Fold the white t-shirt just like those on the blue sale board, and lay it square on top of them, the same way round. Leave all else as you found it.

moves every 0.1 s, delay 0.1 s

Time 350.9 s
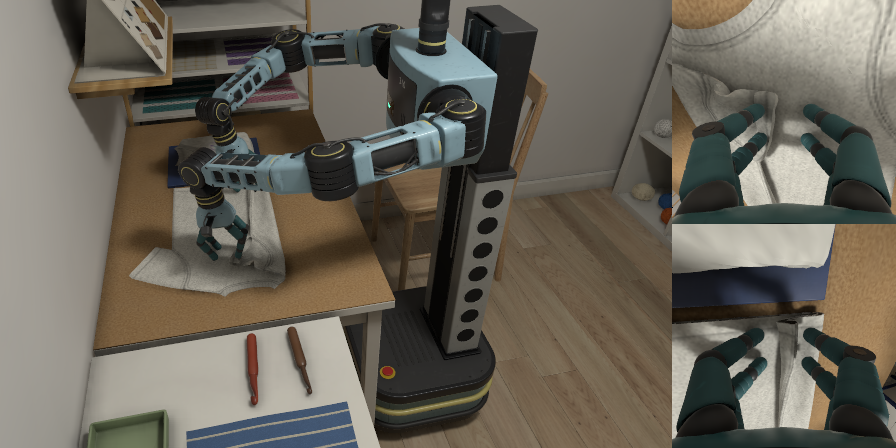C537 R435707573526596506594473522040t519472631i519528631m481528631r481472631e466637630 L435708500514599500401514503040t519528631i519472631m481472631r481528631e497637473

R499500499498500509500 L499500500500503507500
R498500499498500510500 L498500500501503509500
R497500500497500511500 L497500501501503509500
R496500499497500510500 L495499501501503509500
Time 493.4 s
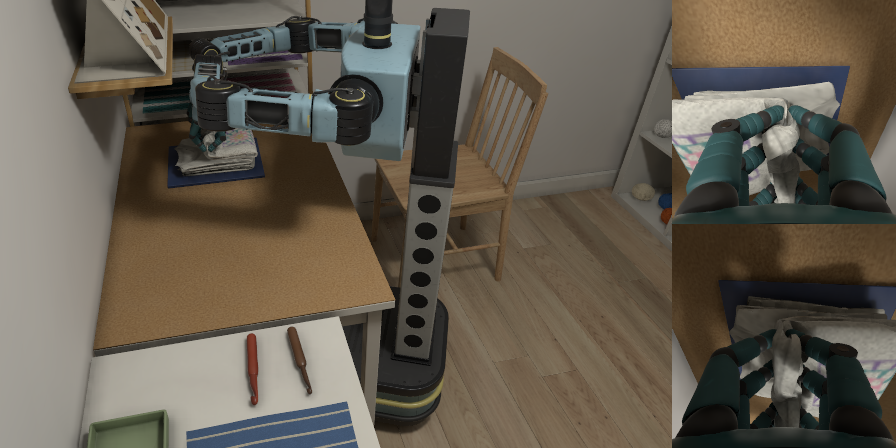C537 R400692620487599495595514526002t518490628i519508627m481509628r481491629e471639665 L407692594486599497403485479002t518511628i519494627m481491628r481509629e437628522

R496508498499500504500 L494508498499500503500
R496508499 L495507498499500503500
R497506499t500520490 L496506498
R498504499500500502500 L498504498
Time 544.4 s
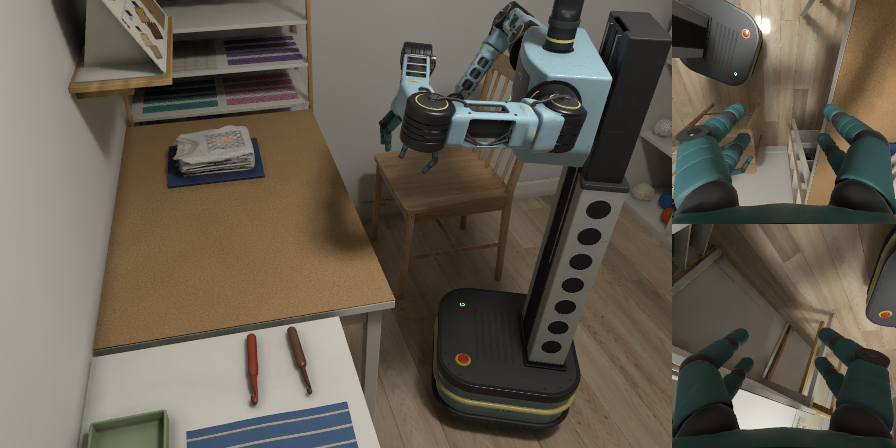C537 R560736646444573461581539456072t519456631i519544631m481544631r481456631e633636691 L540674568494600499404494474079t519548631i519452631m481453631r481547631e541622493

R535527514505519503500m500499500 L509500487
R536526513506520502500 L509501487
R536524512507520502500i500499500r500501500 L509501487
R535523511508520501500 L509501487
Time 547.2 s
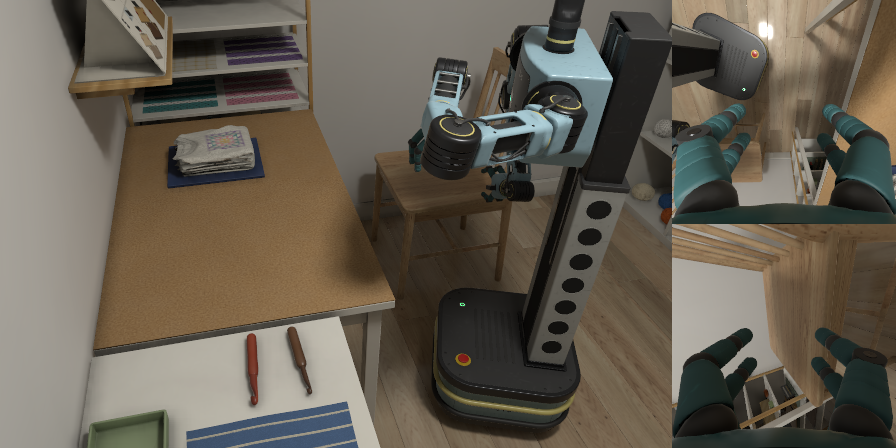C537 R629766664483542589506591458064t519460631i519540631m481540631r481460631e637684664 L557675546494600499404494474079t519548631i519452631m481453631r481547631e549624471

R508499499504504499500
L502500498
hold
hold
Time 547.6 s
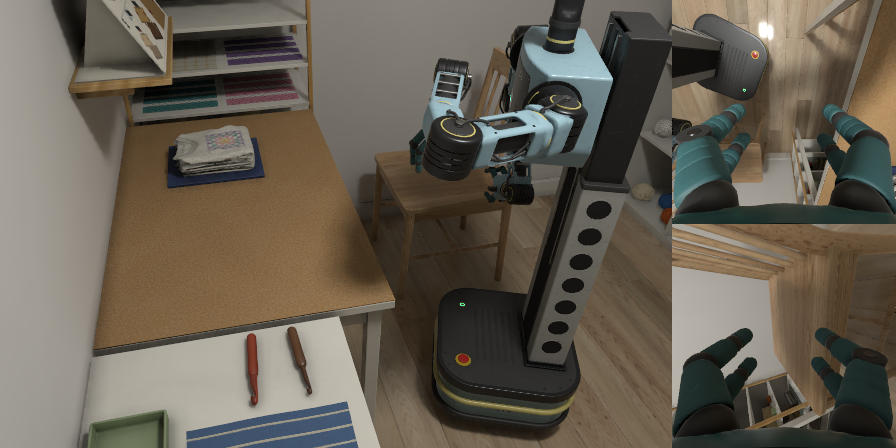C537 R631765664487538591505592462064t519460631i519540631m481540631r481460631e638685661 L557676546494600499404494474079t519548631i519452631m481453631r481547631e550624471

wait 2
R501502500 L501501500
R501505500e497505500 L501504500e500502500
R501510500e497510500 L501509500e500507500
R500515500e497516501 L501514500e500513500
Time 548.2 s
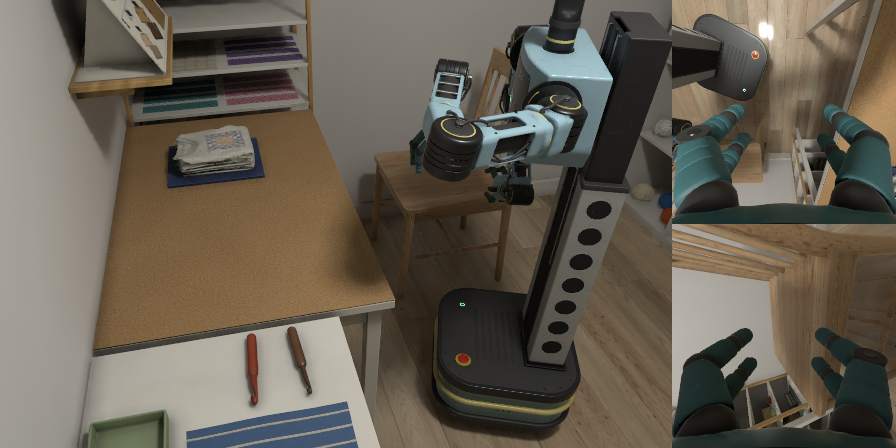C537 R632766664487538592505592462064t519460631i519540631m481540631r481460631e638686661 L557676546495600499404495474079t519548631i519452631m481453631r481547631e550624471

R500519500e499520501 L501519500e500519500
R500524499e500525500 L501524500e500524500
R500529499e500528499 L501529499e500528500
R500533499e500531497 L501533499e500531500
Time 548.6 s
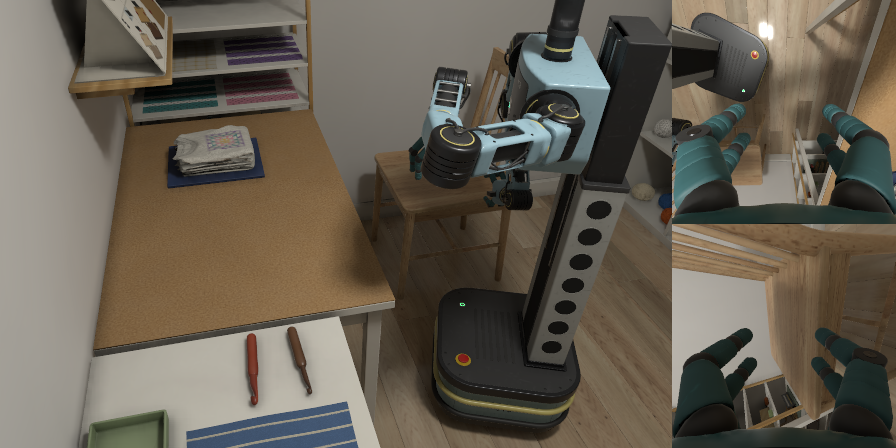C537 R632771664487538591505592462064t519460631i519540631m481540631r481460631e637691661 L557682546495600499404495474079t519548631i519452631m481453631r481547631e550629471

R500535500e500532496 L501534499e500532500
R501532500e500531498 L501532500e500531500
R501531500e500530499 L501531500e500531500
R501530500e500529500 L501530500e500530500
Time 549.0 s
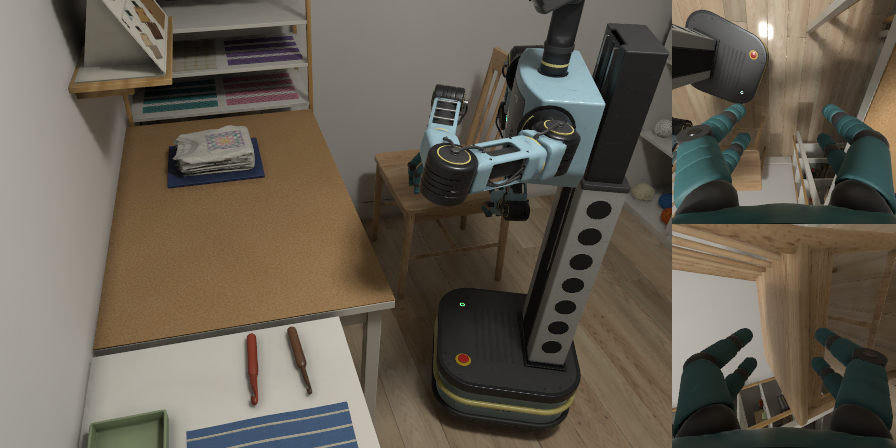C537 R631782664487538592505592462064t519460631i519540631m481540631r481460631e637701660 L557692546495600499404495474079t519548631i519452631m481453631r481547631e550639470

R500528500e500529501 L501529499e500529500
R500528500e500529501 L501528499e500529500
R501529500e500529500 L501529499e500530500
R501529500e500529500 L500528500e500529500
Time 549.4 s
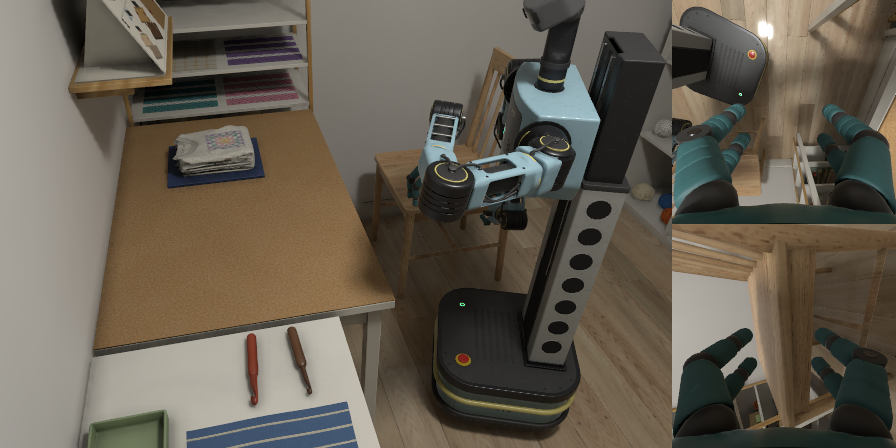C537 R632791664487538591505592462064t519460631i519540631m481540631r481460631e637710660 L557701546495600499404495474079t519548631i519452631m481453631r481547631e550648470

R501529500e500529499 L500529500e500529500
R500528500e500529500 L501529500e500528500
R500528500e500529500 L501528500e500528500
R500528500e500529501 L501527500e500528500
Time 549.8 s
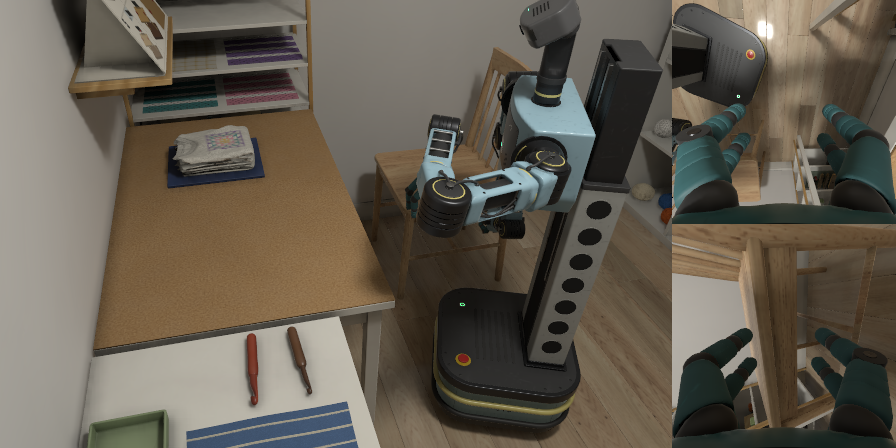C537 R632800664487538592505592462064t519460631i519540631m481540631r481460631e637719660 L557710546495600499404495474079t519548631i519452631m481453631r481547631e550657471

R501529500e500529500 L501528499e500530500
R501528500e500529500 L501529499e500529500
R501528499e500528500 L501528499e500529500
R500527499e500528500 L501527500e500528500
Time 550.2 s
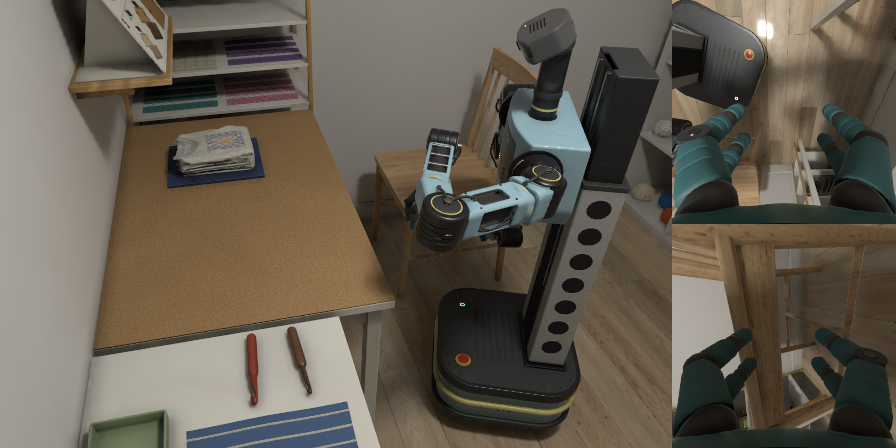C537 R632809664487538592505592462064t519460631i519540631m481540631r481460631e637728660 L557719546495600499404495474079t519548631i519452631m481453631r481547631e550666470

R500528499e500529500 L501528500e500528500
R500530500e500530500 L501530500e500529500
R500530500e500530500 L500530500e500530500
R500529500e500529501 L500529500e500530500
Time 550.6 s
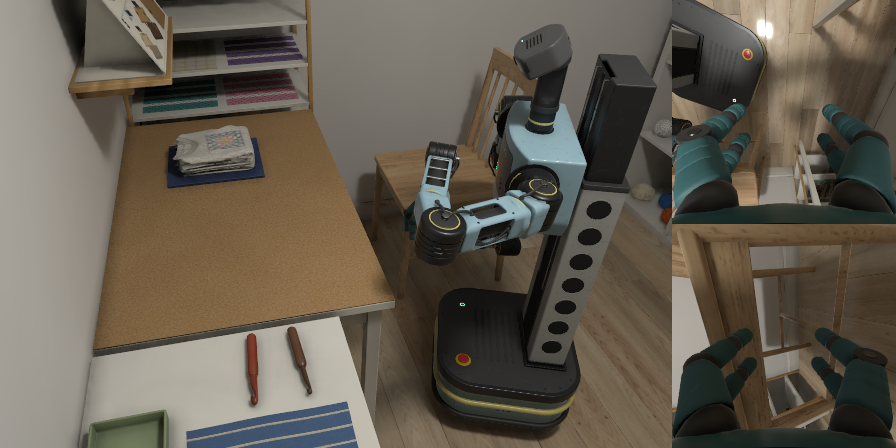C537 R632818663487538591505592462064t519460631i519540631m481540631r481460631e637737660 L557728546495600499404495474079t519548631i519452631m481453631r481547631e550675471

R500528500e500529501 L500528500e500529500
R501529500e500529500 L501529499e500530500
R501529500e500529500 L501528499e500529500
R501529500e500529500 L501529499e500529500
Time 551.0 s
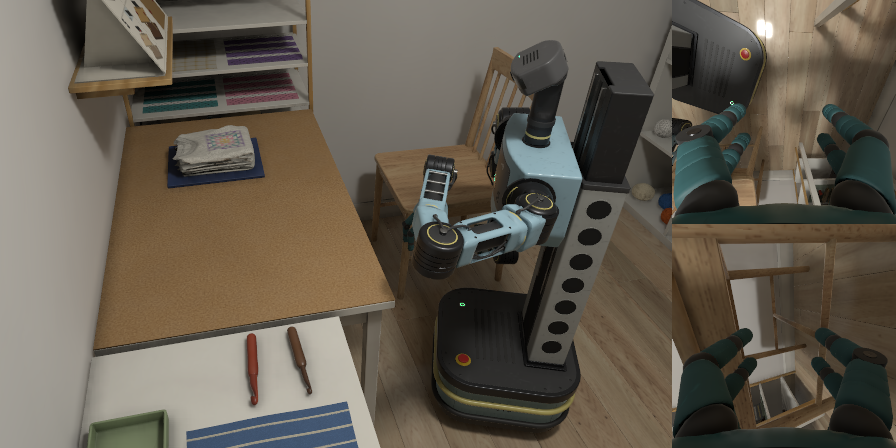C537 R632827664487538591505592462064t519460631i519540631m481540631r481460631e637746660 L557737546495600499404495474079t519548631i519452631m481453631r481547631e550684471

R500528500e500529500 L501528500e500529500
R500529500e500529500 L501529500e500529500
R500528500e500529500 L501528500e500529500
R500528500e500529500 L501528500e500529500
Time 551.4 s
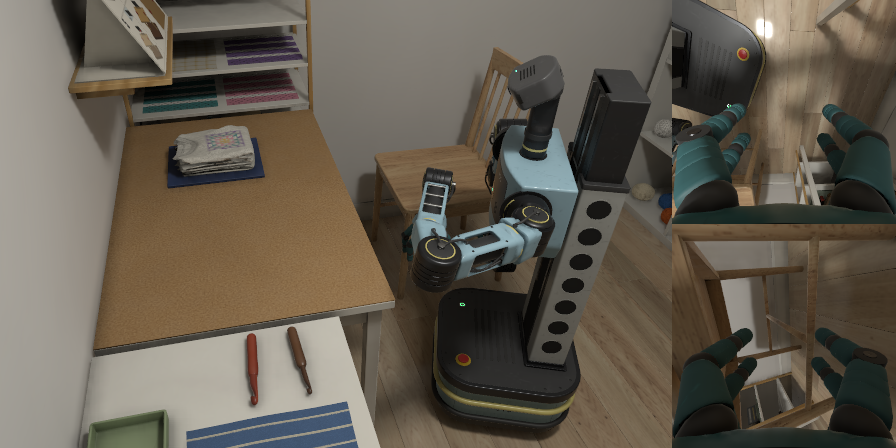C537 R632836664487538591505592462064t519460631i519540631m481540631r481460631e637755660 L557746546495600499404495474079t519548631i519452631m481453631r481547631e550693471

R500527500e500528501 L500527500e500528500
R500524500e500527503 L500524500e500526500
R500520500e500524504 L500520500e500523500
R501515500e500518503 L501515500e500518500
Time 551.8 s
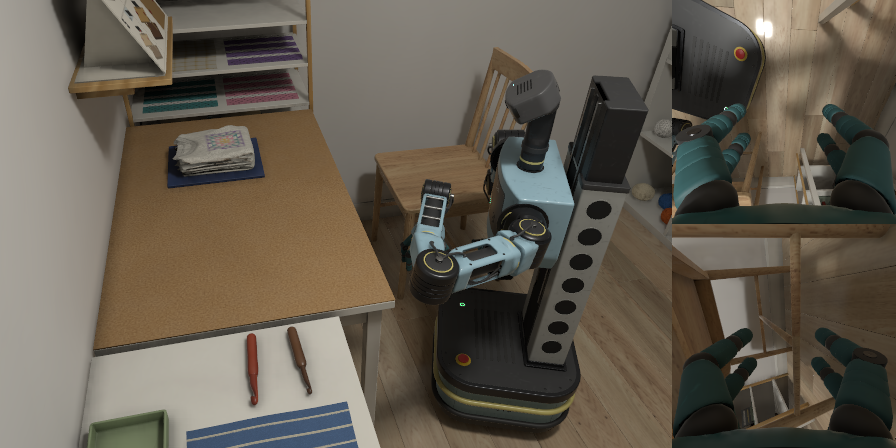C537 R632845664487538591505592462064t519460631i519540631m481540631r481460631e637764660 L557755546495600499404495474079t519548631i519452631m481453631r481547631e550702471

R501510500e500512501 L501510500
hold
R500503500
hold
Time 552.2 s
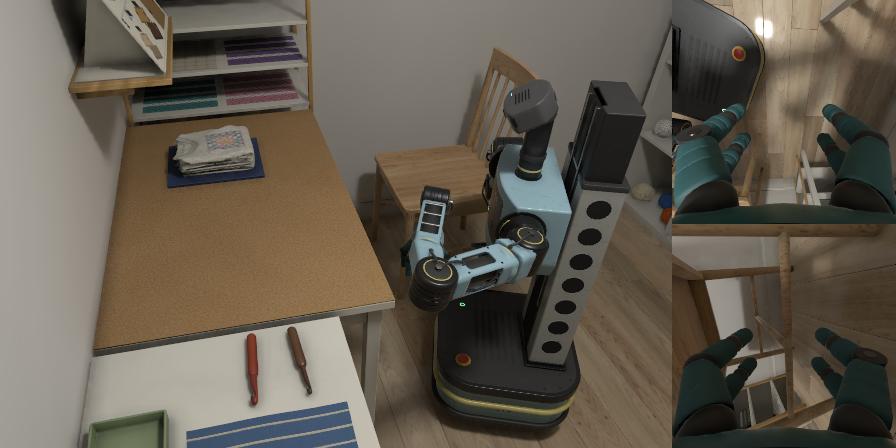C537 R632849664487538591505592462064t519460631i519540631m481540631r481460631e637769661 L557759546494600499404494474079t519548631i519452631m481453631r481547631e550706471

hold
hold
R500501502
R500503506t500501500i500498500m500498500r500502500
R499506514i500499500m500499500r500501500
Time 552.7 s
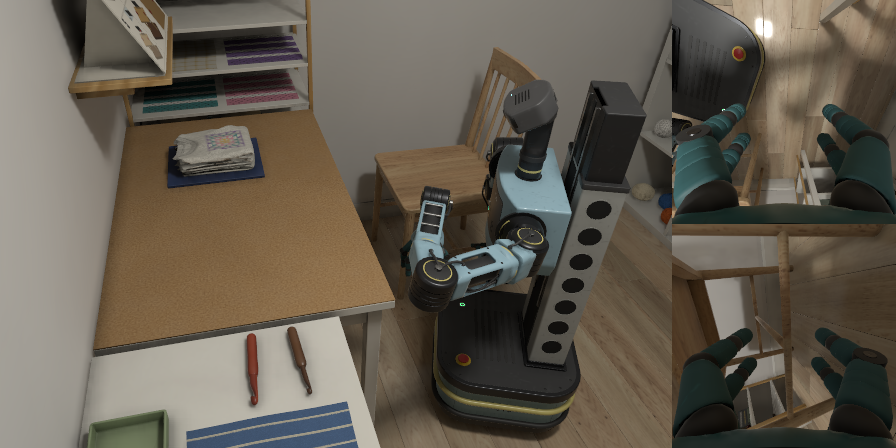C537 R632849664487538591505592462064t519460631i519540631m481540631r481460631e637769661 L557759546495600499404495474079t519548631i519452631m481453631r481547631e550707471

R498510521
R497513528t500505500i500493500m500493500r500507500
R496515534t500501500i500499500m500499500r500501500
R496517537t500504500i500493500m500493500r500507500
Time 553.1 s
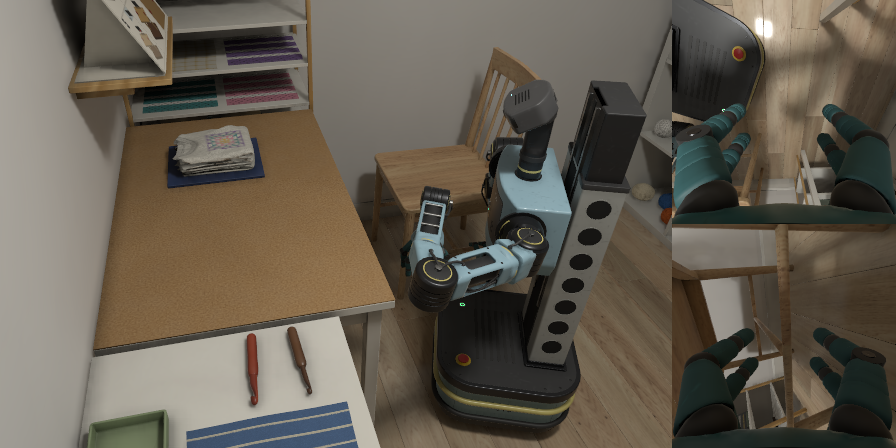C537 R631853672487538592505593463057t519463631i519536631m481536631r481464631e637768663 L557759546495600499404495474079t519548631i519452631m481453631r481547631e550707471

R496517538t500501500i500501500m500501500r500499500
R496518538t500501500i500501500
R496517538i500501500m500502500r500498500
R496516536
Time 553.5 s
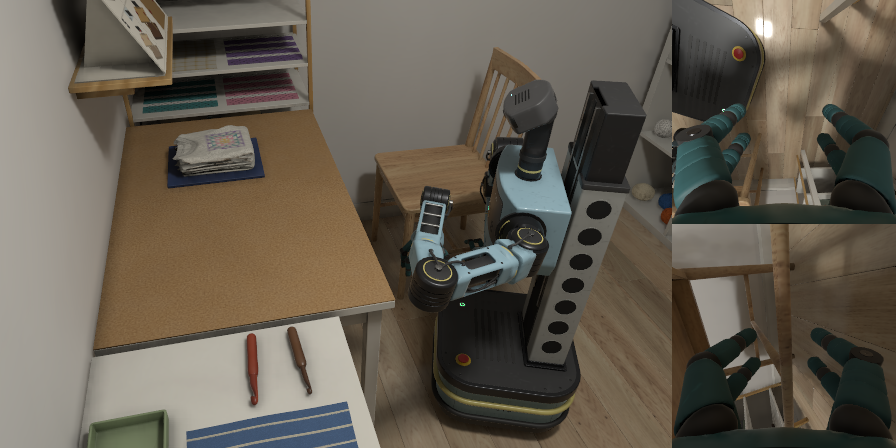C537 R629858682487538592505593463056t519464631i519536631m481536631r481464631e636768663 L557759546495600499404495474079t519548631i519452631m481453631r481547631e550707471

R496514531499501500500
R497511524
R498507516
R499504509
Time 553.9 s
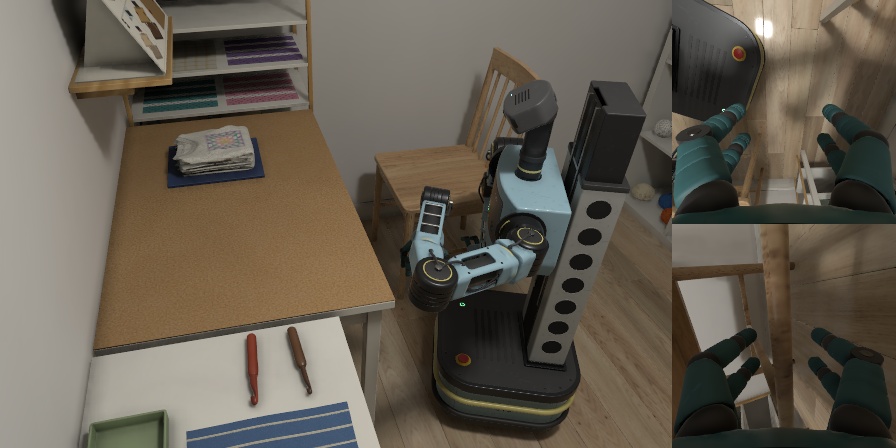C537 R628862692487538592505592462056t519464631i519536631m481536631r481464631e635768663 L557759546495600499404495474079t519548631i519452631m481453631r481547631e550707471

hold
hold
Rt500505500i500495500m500495500r500505500
hold
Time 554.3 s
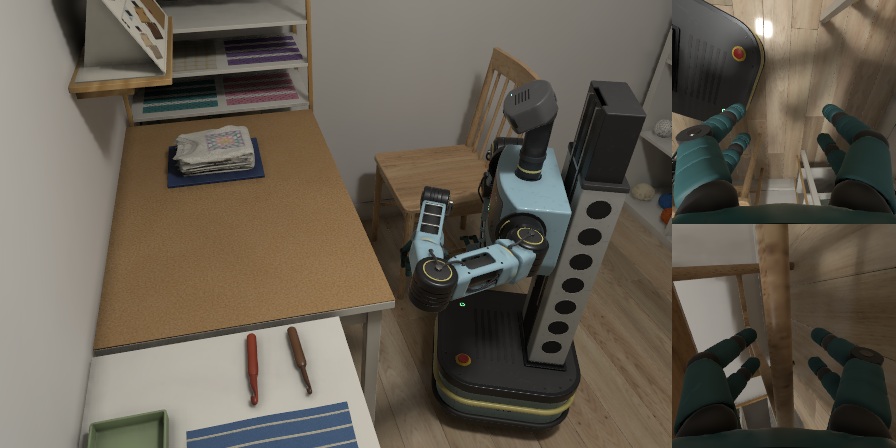C537 R628863693488539591505592462056t519464631i519536631m481536631r481464631e635768663 L557759546495600499404495474079t519548631i519452631m481453631r481547631e550707471

Rt500505500i500495500m500495500r500505500
Rt500505500i500495500m500495500r500505500
Rt500505500i500495500m500495500r500505500
Rt500505500i500495500m500495500r500505500
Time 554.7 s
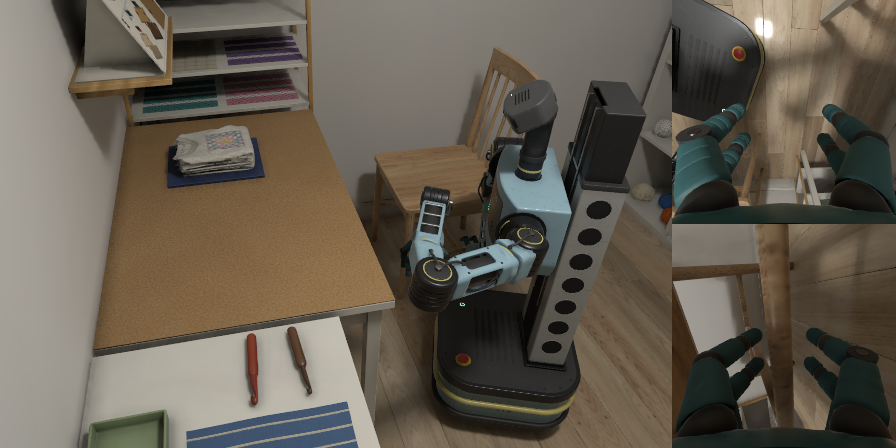C537 R628863694488539591505592462043t519471631i519530631m481530631r481470631e635768663 L557759546495600499404495474079t519548631i519452631m481453631r481547631e550707471

Rt500505500i500495500m500495500r500505500
Rt500505500i500494500m500495500r500505500
Rt500505500i500494500m500495500r500505500
Rt500505500i500494500m500495500r500505500
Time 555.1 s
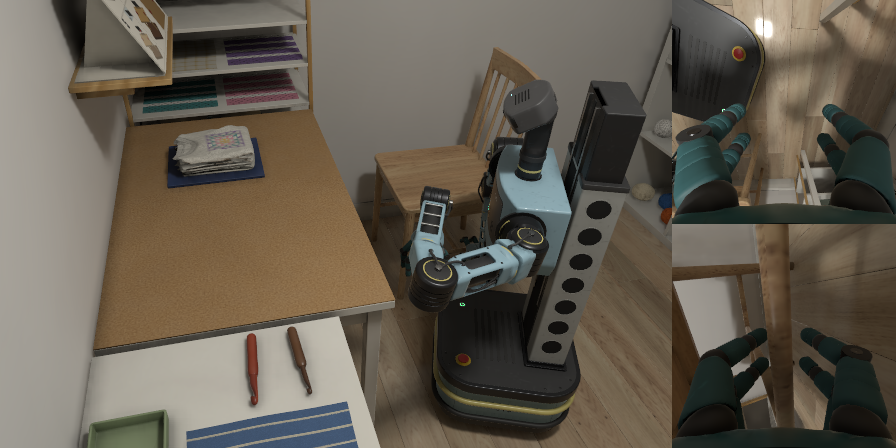C537 R628863694488539591505592462031t519477631i519524631m481525631r481475631e635768663 L557759546495600499404495474079t519548631i519452631m481453631r481547631e550707471

Rt500505500i500494500m500495500r500505500
Rt500505500i500494500m500495500r500505500
Rt500505500i500494500m500495500r500505500
Rt500505500i500494500m500495500r500505500
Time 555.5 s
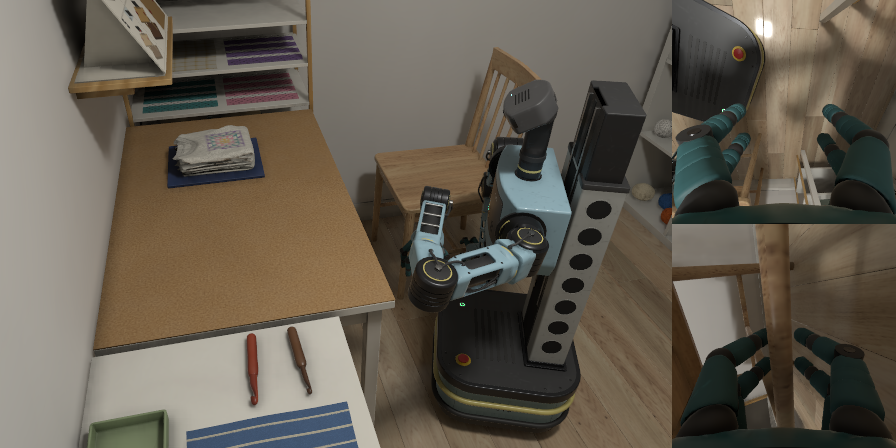C537 R628863694488539591505592462018t519483631i519517631m481519631r481481631e635768663 L557759546495600499404495474079t519548631i519452631m481453631r481547631e550707471

Rt500505500i500494500m500495500r500505500
Rt500505500i500494500m500495500r500505500
Rt500505500i500494500m500495500r500505500
Rt500505500i500494500m500495500r500505500
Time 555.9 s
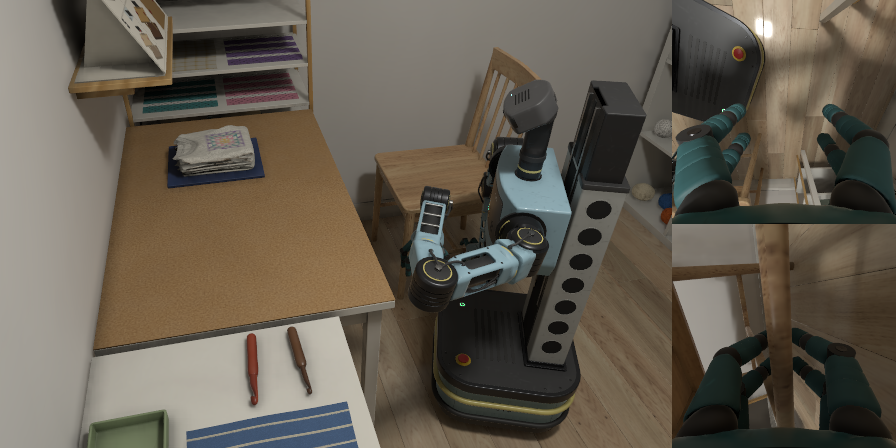C537 R628863693488539591505592462004t519490631i519510631m481513631r481487631e635768663 L557759546495600499404495474079t519548631i519452631m481453631r481547631e550707471

Rt500505500i500494500m500495500r500505500
Rt500505500m500495500r500505500
Rm500495500r500505500
Rt500503499i500496498m500498499r500502499
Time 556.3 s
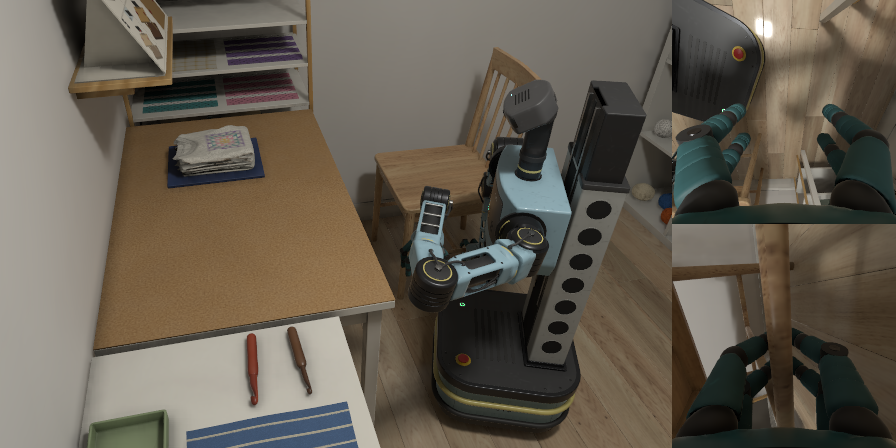C537 R628863693488539591505592462000t519494632i519507632m481508631r481492631e635768663 L557759546495600499404495474079t519548631i519452631m481453631r481547631e550707471

Rt500505498i500492497m500495498r500505498
hold
Rt500505498i500492497m500495498r500505498
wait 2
Ri500493497
Rt500504498
R500500501
Ri500494497
hold
R500499500
Rt500503498i500494497
hold
Rr500504498
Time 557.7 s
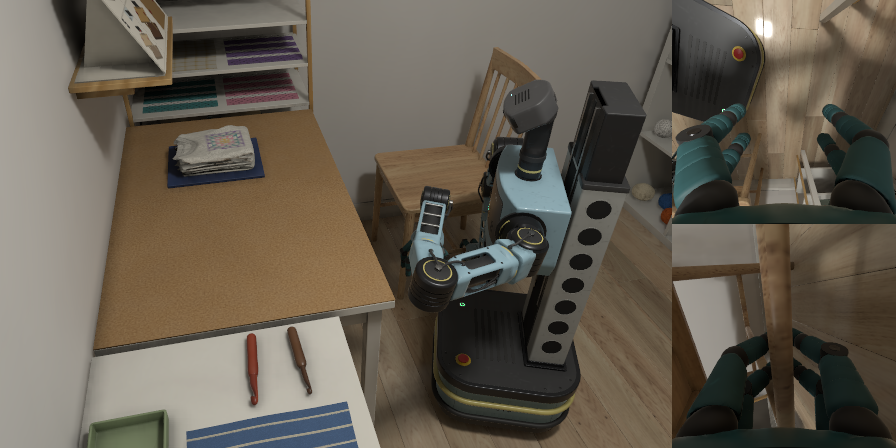C537 R628863694488539591505592462000t519494631i519506632m481506631r481494631e635768663 L557759546495600499404495474079t519548631i519452631m481453631r481547631e550707471

Ri500495497
Rm500496498
hold
B500501500
Rt500503498 B499502500
Rt500502499i500495498
B499502500
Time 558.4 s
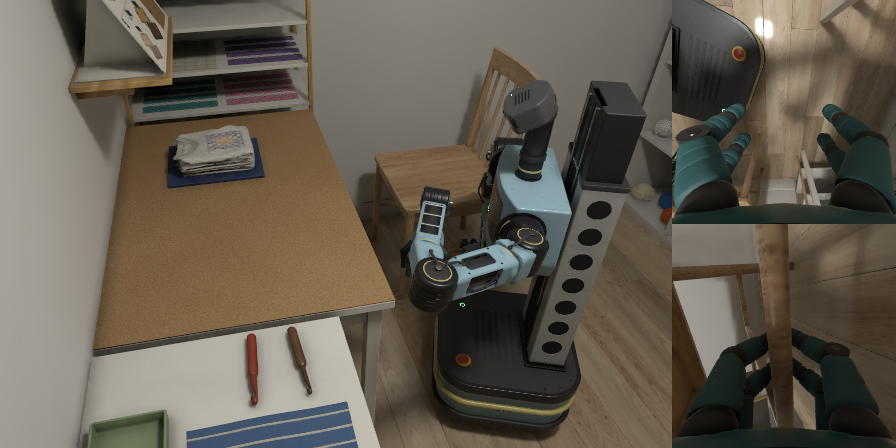C537 R628863693488539591505592462000t519494631i519506631m481506631r481494631e635768663 L557759545495600499404495474079t519548631i519452631m481453631r481547631e550707470

Ri500496498 B499503500
B499503500
B499503500
B499504500
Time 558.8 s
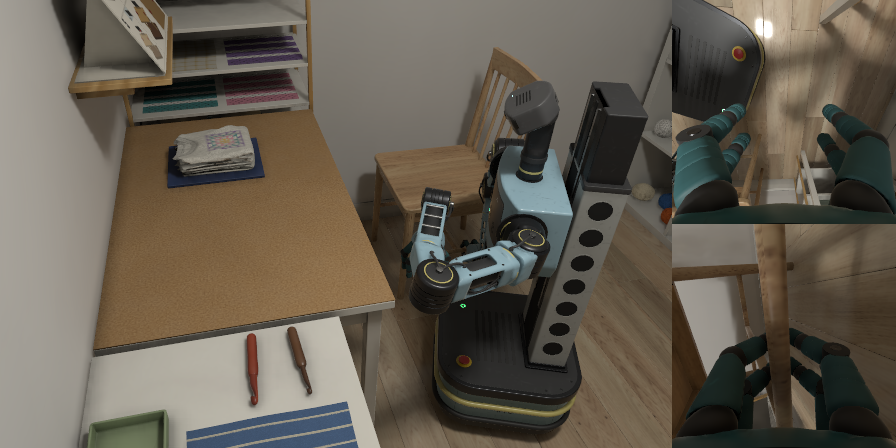C537 R628863692488538591505592462000t519494631i519506631m481506631r481494631e635768662 L558759544495600499404495474079t519548631i519452631m481453631r481547631e550707469

B498504500
Rr500503498 B498504500
Ri500495498m500497498 B498504500
B498505500
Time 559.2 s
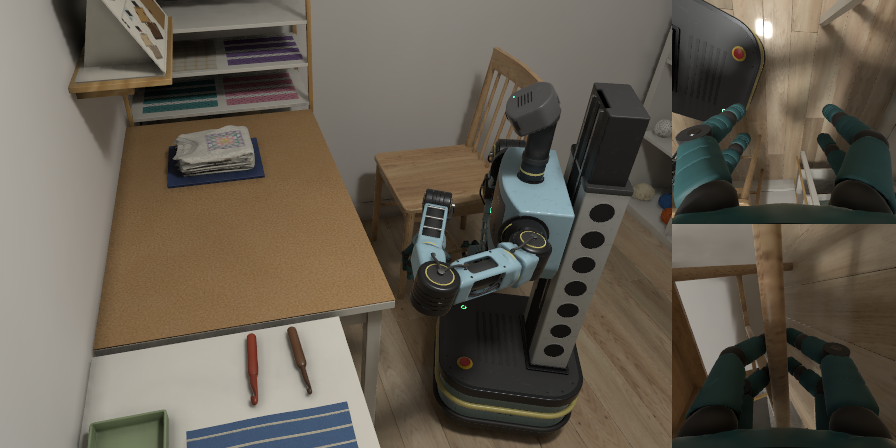C537 R628863691488538591505592462000t519493631i519506631m481506631r481493630e635768660 L558759542494600499404494474079t519548631i519452631m481453631r481547631e550707468

Ri500495498 B498505500
Rt500509496i500489495m500491496r500510496 B498505500
Rt500520490i500476486m500477487r500523487 B498505500
Rt500529481i500467474m500467475r500534475 B498505500
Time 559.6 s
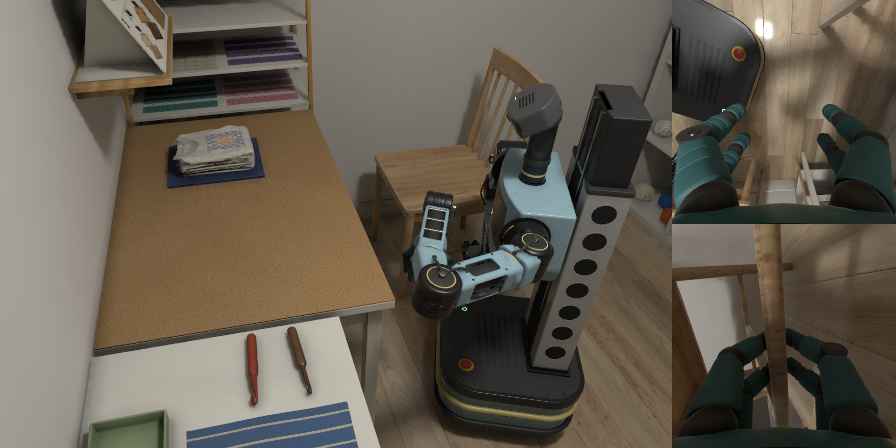C537 R629863690487538592505592462000t519490632i519502629m481505630r481493630e636768658 L559759540495600499404495474079t519548631i519452631m481453631r481547631e551707465

Rt500530481m500468475r500535474 B498505500
Rt500530482i500470475m500469476 B498506500
Ri500470476 B498506499
Rm500470477 B498506499
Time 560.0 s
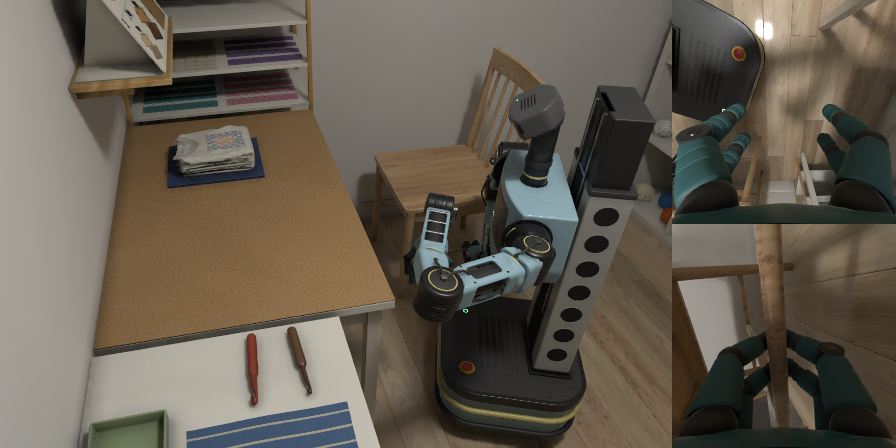C537 R629862689487538592505592462000t518490632i519500629m481502629r481493631e636767657 L559759538495600499404495474079t519548631i519452631m481453631r481547631e551707463

Ri500469476 B498505500
Rt500531482m500470477 B498505500
B498505500
Ri500469475 B498505500
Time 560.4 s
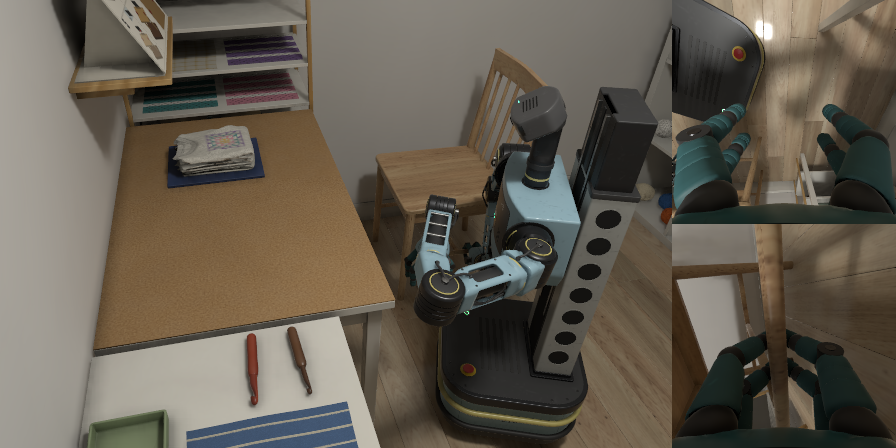C537 R629862687487538591505592462000t518490632i519499629m481502629r481492631e637767655 L559759536495600499404495474079t519548631i519452631m481453631r481547631e552707461

B498504500
B498504500
Rr500537473 B499504500
B499504500
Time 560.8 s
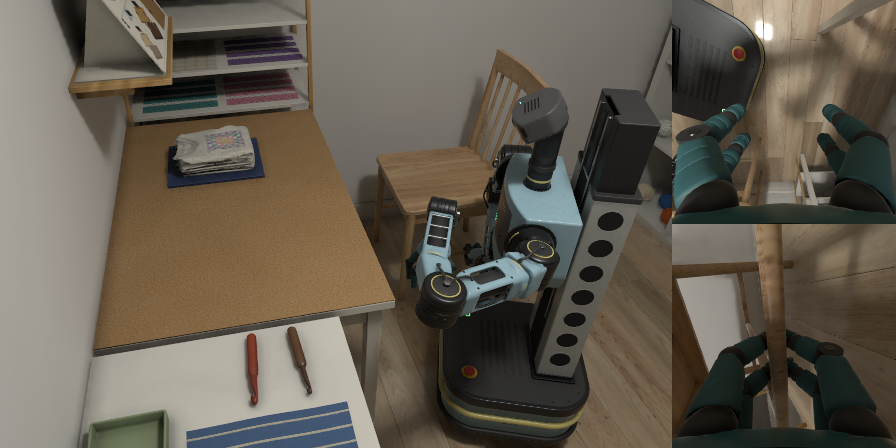C537 R630862685487538591505592462000t518490633i519499629m481501628r481492631e637767653 L560759534494600499404495474079t519548631i519452631m481453631r481547631e552707459

B499504500
B498503500
B499503500
hold
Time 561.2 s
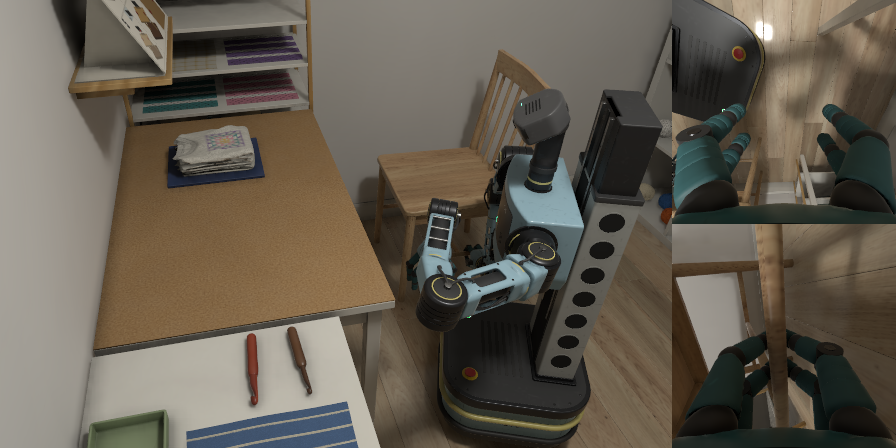C537 R630862683487538591505592462000t518490633i519499629m481501628r481492631e637767651 L560759532495600499404495474079t519548631i519452631m481453631r481547631e553707457

B499502500
hold
L501499499 B499501500
hold
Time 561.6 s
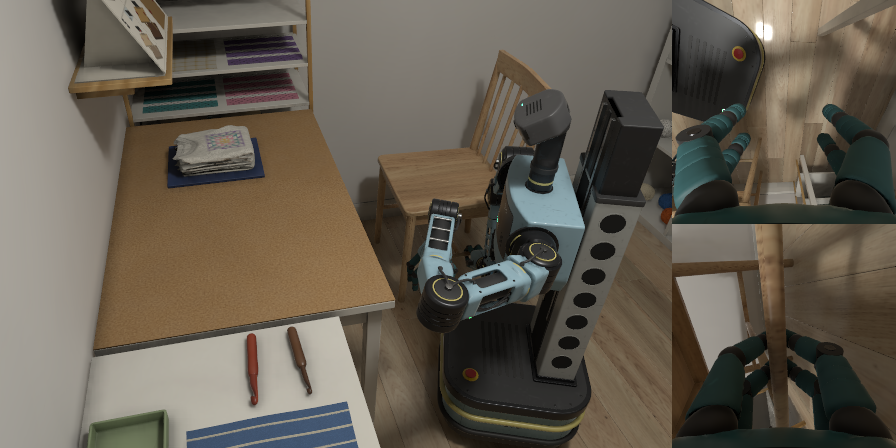C537 R630862682487538591505592462000t518490633i519499629m481500628r481491632e638767650 L561759531494600499404494474079t519548631i519452631m481453631r481547631e553707456

hold
B500501500
hold
B500502499
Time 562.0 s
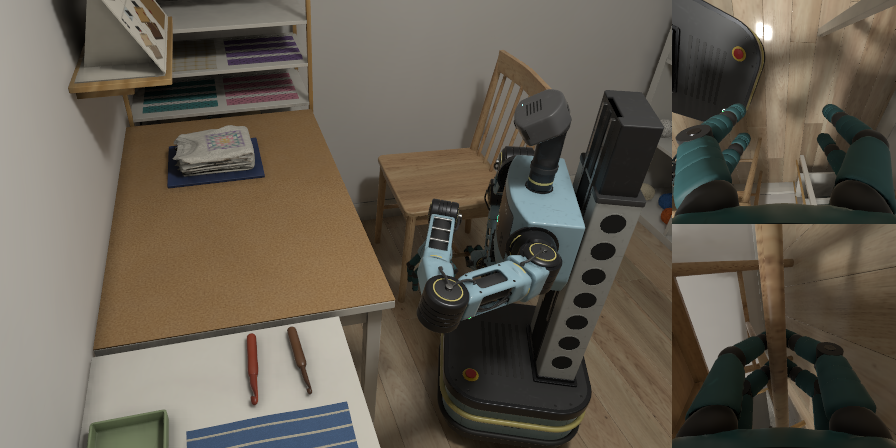C537 R630862682487538592505592462000t518490633i519499629m481500628r481491632e638767650 L560759531494600499404495474079t519548631i519452631m481453631r481547631e553707456

hold
Rr500538472 B499502500
B498503500
B498504500
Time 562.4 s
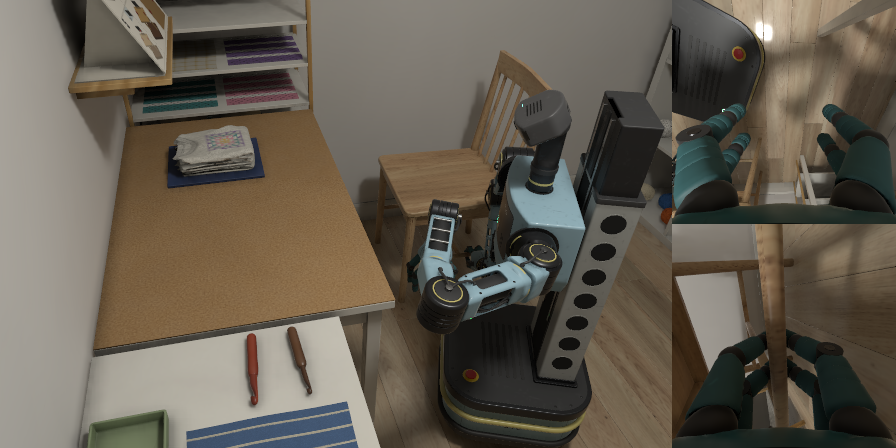C537 R630862681487538592505592462000t518490633i519499629m481500628r481491632e638767649 L560759530495600499404495474079t519548631i519452631m481453631r481547631e553707455

B498504500
B498504500
B498505500
B498506500
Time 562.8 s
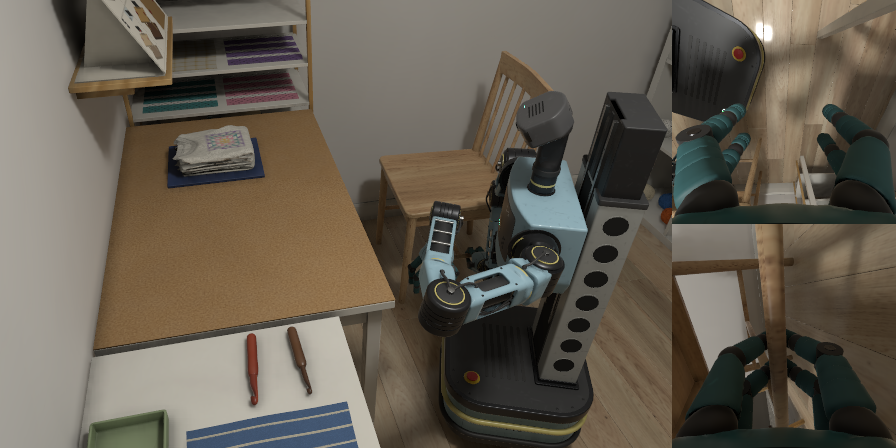C537 R631862680487538592505592462000t518490633i519499629m481500628r481491632e638767647 L561759529494600499404495474079t519548631i519452631m481453631r481547631e553707454

B498507500
B498507500
B497507500
B497507500
